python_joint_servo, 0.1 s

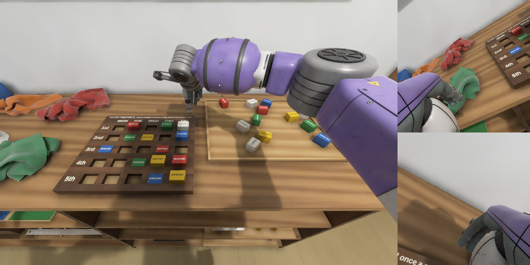R joints 125 19 -95 75 56 -79 83, 677 -73 884, 1 0 -100, 93 -38 1, 43, tips 15 18 124, 24 76 126, 6 76 125, -10 40 66. L joints 8 57 78 124 84 -108 2, 300 474 993, 0 0 -100, -100 0 0, 96, tips 15 12 123, 21 -106 124, 4 -106 125, -13 -107 122. Torso joints 325. Base. Head -10 44. Camera 194 -15 1208, 70 -13 -70, -18 -98 0
right.servo_j([2.184, 0.337, -1.663, 1.315, 0.974, -1.387, 1.449])
right.gripper.move(0.043)
right.move_thumb(0.015, 0.018, 0.124)
right.move_index(0.024, 0.076, 0.126)
right.move_middle(0.006, 0.076, 0.125)
right.move_ring(-0.010, 0.040, 0.066)
left.servo_j([0.137, 0.991, 1.361, 2.172, 1.467, -1.881, 0.035])
left.gripper.move(0.096)
left.move_thumb(0.015, 0.012, 0.123)
left.move_index(0.021, -0.106, 0.124)
left.move_middle(0.004, -0.106, 0.125)
left.move_ring(-0.013, -0.107, 0.122)
torso.move(0.325)
base.move(0.000, 0.000, 0.000)
head.move(-0.179, 0.774)

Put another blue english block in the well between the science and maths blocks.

right.servo_j([2.191, 0.459, -1.673, 1.328, 0.989, -1.370, 1.423])
right.gripper.move(0.044)
left.servo_j([0.136, 0.991, 1.360, 2.173, 1.466, -1.881, 0.035])
